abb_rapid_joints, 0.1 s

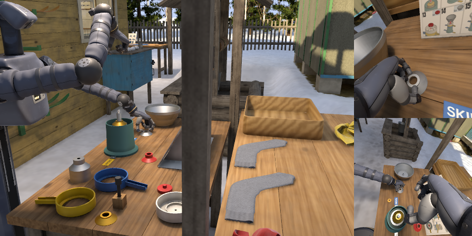R joints 97 2 -51 86 83 -91 44, 435 147 469, -23 21 -95, 68 73 0, 27, tips 17 18 106, 16 76 107, 6 43 74, -10 40 66, -22 39 59. L joints 27 67 -48 99 43 -40 65, 545 376 12, 10 -29 -95, -94 -34 0, 19, tips 17 -23 106, 17 -69 107, 6 -43 74, -10 -40 66, -21 -39 60. Torso joints 639. Base. Camera 669 -1314 614, 3 96 -29, 100 -3 -1
T_ROB_R: MoveAbsJ [96.9,1.6,-50.9,86.4,83.2,-90.6,43.9], vmax, fine, tool0;
T_ROB_R: g_MoveTo 26.6;
T_ROB_R: Set_thumb [16.8,18.0,106.2];
T_ROB_R: Set_index [16.3,75.8,107.3];
T_ROB_R: Set_middle [5.9,43.4,74.4];
T_ROB_R: Set_ring [-10.0,40.1,66.1];
T_ROB_R: Set_little [-21.5,38.7,59.4];
T_ROB_L: MoveAbsJ [27.0,67.3,-48.2,98.6,42.8,-39.7,65.0], vmax, fine, tool0;
T_ROB_L: g_MoveTo 18.6;
T_ROB_L: Set_thumb [16.7,-22.7,106.4];
T_ROB_L: Set_index [17.0,-69.0,107.3];
T_ROB_L: Set_middle [6.2,-43.5,74.3];
T_ROB_L: Set_ring [-10.1,-40.0,66.4];
T_ROB_L: Set_little [-21.2,-38.9,59.8];
Set_torso [639.1];
Set_base [0.0,0.0,0.0];

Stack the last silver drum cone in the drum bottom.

T_ROB_R: Set_thumb [16.7,18.0,106.1];
T_ROB_R: Set_middle [6.1,43.3,74.8];
T_ROB_R: Set_ring [-10.0,40.2,65.5];
T_ROB_R: Set_little [-21.3,38.7,59.5];
T_ROB_L: g_MoveTo 19.0;
T_ROB_L: Set_thumb [16.7,-18.7,106.4];
T_ROB_L: Set_index [18.0,-65.0,107.3];
T_ROB_L: Set_middle [6.2,-43.5,74.2];
T_ROB_L: Set_ring [-10.2,-40.1,65.7];
T_ROB_L: Set_little [-20.9,-38.8,59.9];
